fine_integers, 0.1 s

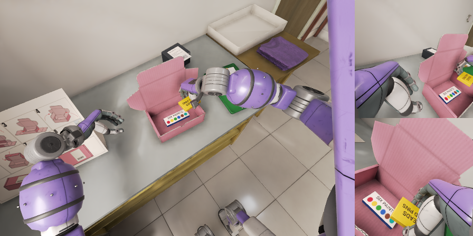R 558 -135 902, 0 -1 -100, 100 6 0, 48, tips 15 13 124, 21 76 125, 4 76 126, -13 76 122. L 591 151 951, -23 -60 -77, -93 36 0, 24, tips 15 -27 124, 21 -66 126, 4 -66 126, -13 -66 122. Base. Camera 243 101 1453, 44 -24 -87, -56 -83 -6
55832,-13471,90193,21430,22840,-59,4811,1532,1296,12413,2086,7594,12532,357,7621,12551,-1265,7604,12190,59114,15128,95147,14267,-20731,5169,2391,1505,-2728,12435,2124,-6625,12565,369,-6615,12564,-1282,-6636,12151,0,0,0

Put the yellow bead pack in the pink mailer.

56447,-8705,89393,21330,22933,-59,3371,1612,2770,12228,2028,6681,12432,375,7225,12482,-1255,7433,12171,59102,15125,95099,14265,-20724,5169,2340,1493,-2725,12438,2121,-6619,12567,366,-6626,12564,-1285,-6629,12154,7,5,0
